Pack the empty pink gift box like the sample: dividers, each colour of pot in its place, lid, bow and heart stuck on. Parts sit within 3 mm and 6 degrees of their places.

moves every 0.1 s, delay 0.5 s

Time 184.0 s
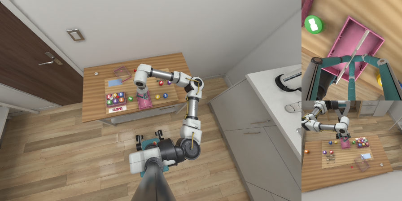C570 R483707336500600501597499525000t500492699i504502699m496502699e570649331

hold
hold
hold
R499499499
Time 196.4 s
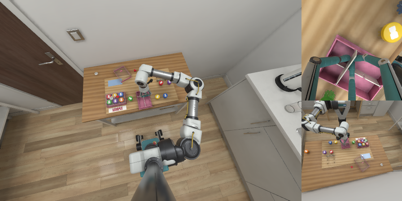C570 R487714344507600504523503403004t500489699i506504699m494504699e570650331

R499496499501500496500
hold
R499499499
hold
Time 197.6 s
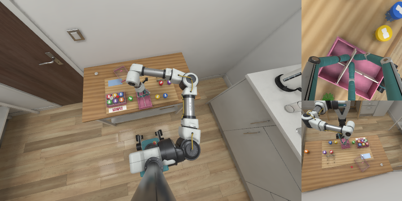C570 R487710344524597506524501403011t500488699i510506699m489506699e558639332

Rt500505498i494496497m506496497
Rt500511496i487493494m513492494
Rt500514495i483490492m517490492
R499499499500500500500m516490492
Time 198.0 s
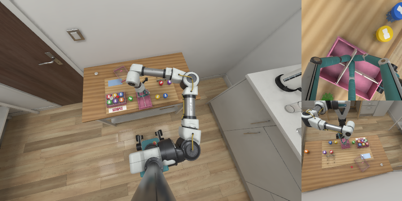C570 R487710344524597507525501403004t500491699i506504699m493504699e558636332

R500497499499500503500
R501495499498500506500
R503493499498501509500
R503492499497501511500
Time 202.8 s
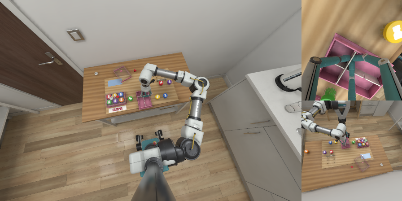C570 R487716343496600498522499403003t500490699i506504699m494504699e577646329

hold
R499497499t500500501i502500501
R499492499m497501501
R500486499i503500501
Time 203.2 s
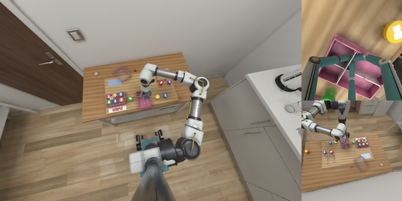C570 R487716343496600498522499403007t500488699i508505699m492505699e577646329

R503478501502500500500i501500500m499500500
R507473505504500501500
R517474515509500502500t500499500
R528480524514501503500
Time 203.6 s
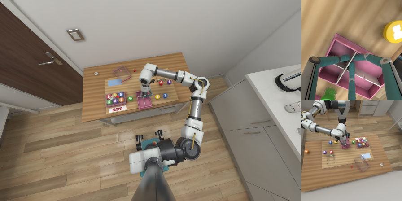C570 R487716343496600498522499403009t500488699i509506699m491506699e577646329

R539487534518501503500
R545492541520501503500e549496477
R548495545518501502500e548500476
R549496547516501501500e544501476
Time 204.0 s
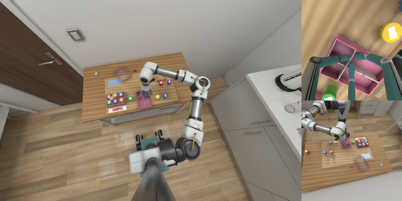C570 R488711344496600499522500403012t500488700i511506700m489506699e578643328

R548496547513501500500
R547496545510501498500
R541496540507501498500
R535497534505501498500
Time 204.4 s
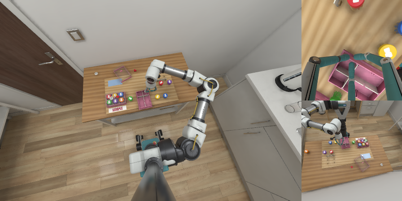C570 R498706355493599516521517404012t500487700i511506700m489506699e590641324

R526498526504501498500
R518498518
R510498510
hold
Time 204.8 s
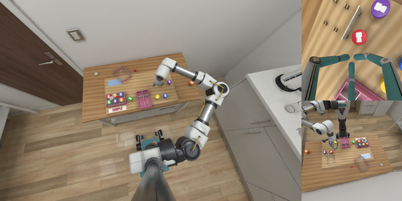C570 R513705370492595530520531407012t500487700i511506700m489506699e601641317

hold
hold
hold
R498500501497500499500
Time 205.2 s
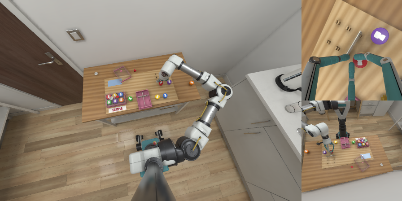C570 R522704380494594535520535408012t500487700i511506700m489506699e605642314

R495503504493500498500
R491507510485500497500
R488511514480500497500
R487512515477500497500
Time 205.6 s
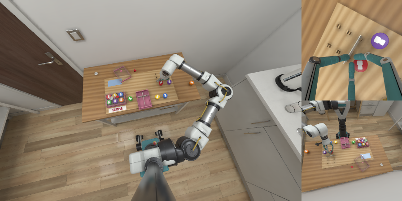C570 R524704382494593535520536409012t500487700i511506700m489506699e606642314

R488513513479500497500
R490514509483500497500
R493517506489500498500
R495517503493500499500
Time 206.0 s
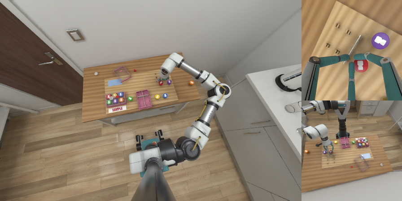C570 R523705383496596529520529407012t500487700i511506700m489506699e602642316

R498517501
R499511499
hold
hold
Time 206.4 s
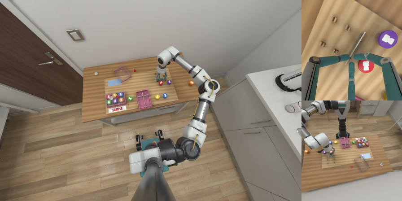C570 R520709385499600508521508403012t500487700i511506700m489506699e589644324

hold
R499499499
hold
Rt500503500i497499500m502499500
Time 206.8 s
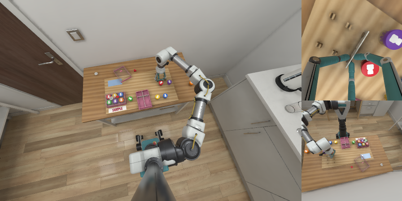C570 R519715386500600500521500402012t500487700i511506700m489506699e585646326

R499498499t500506500i495498500m504498500
R499498499501501500500
Rt500506500i495497500m504498500
Rt500500499i495497500m500499500
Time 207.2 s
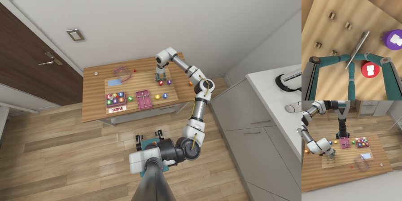C570 R519716386500600500521500402012t500487700i511506700m489506699e585646326

Rt500504498i496497498m504497498
Rt500510496i491493495m510494495
Rt500516494i486491492m516491493
Ri485490492m515490493
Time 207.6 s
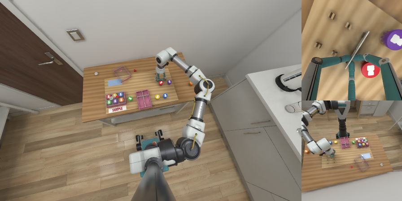C570 R519716386500600500521500402006t500491700i508505700m491505699e585646326

Ri486489492
Ri486489493
Rm513489494
R499493498
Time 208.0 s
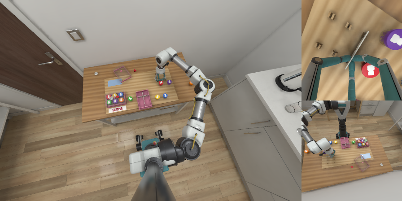C570 R519716386500600501520501402001t500492699i505504699m494504699e585646326

R499485498
R497473496e500487498
R494464491502500500500
R487460479505499502500i487488493
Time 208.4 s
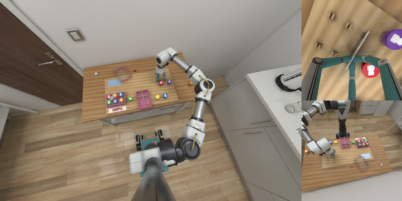C570 R519716386500600501520501402000t500494699i504504699m495504698e585646326

R479462466509499503500
R471470453513499505500
R465479444515499506500i485490492m515491493
R460487438514499506500
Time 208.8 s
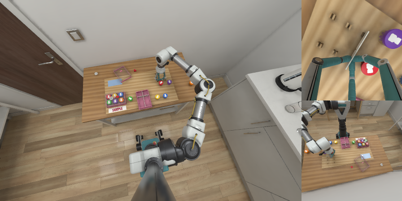C570 R519713386500600501520501402000t500494699i504504699m495504698e585645326

R459492437512499506500
R458495437
R457498439501499501500e483491507
R457500440495499498500
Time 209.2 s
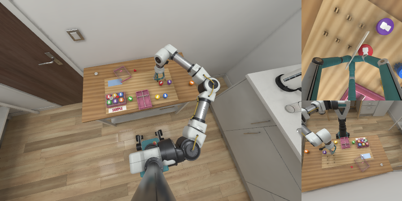C570 R514701379497600509521509403000t500493699i504504699m495504698e589639323

R456502441490499496500
R457503443486499494500
R460505447485499494500
R465509454486499494500
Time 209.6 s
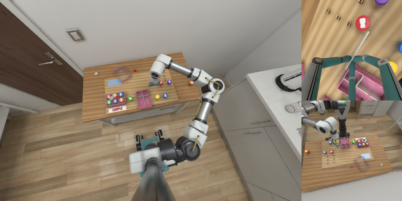C570 R501698361491597523521524405000t500494699i504504699m495504698e592637322

R471513462488499495500
R480515474491500497500
R488515484
R495510492
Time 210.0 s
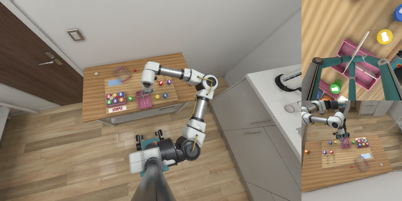C570 R489699345493598518522519404000t500494699i504504699m495504698e580635327

R498506496499500500500
hold
hold
hold
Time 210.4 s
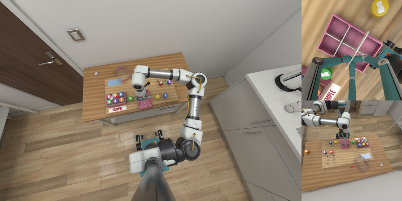C570 R479703330500600502524502403000t500494699i504504699m495504698e568636330

hold
R499500498503500499500
R499502498505499498500
R498505497506499497500m514490493
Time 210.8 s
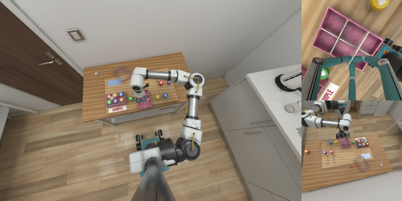C570 R478706328500600500523500403000t500494699i504504699m495504698e566638331

R498507497506499497500
R499506497504500498500
hold
hold
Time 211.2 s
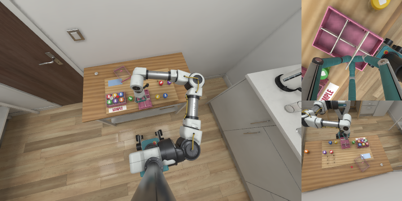C570 R478706328500600500523500403000t500494699i504504699m495504698e566638331

hold
hold
R499500499
R500500499500500501500
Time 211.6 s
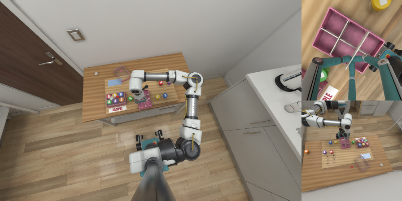C570 R478708328503600506524505403000t500494699i504504699m495504698e564637331

R500501500499500502500
R500502500
R500505499
R499508499
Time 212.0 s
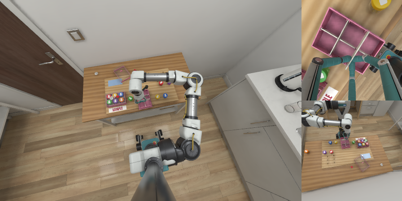C570 R478708328503600507524506403000t500494699i504504699m495504698e564637331

R499511498
R499514499
R500515499
R500514499
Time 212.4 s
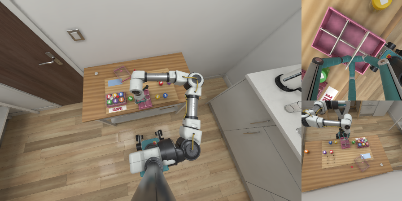C570 R478709328502600507524506403000t500494699i504504699m495504698e565638331

hold
R499504498
hold
hold
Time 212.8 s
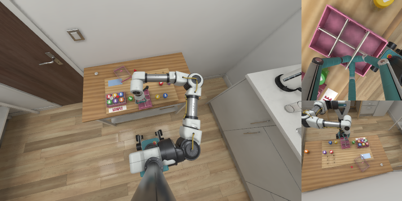C570 R478712328501600506524505403000t500494699i504504699m495504698e565639331

R499500499
Rt500510496i489492495m511493495
Rt500504499i496497499m504498499
R499499499t500499500i501500500m499500500
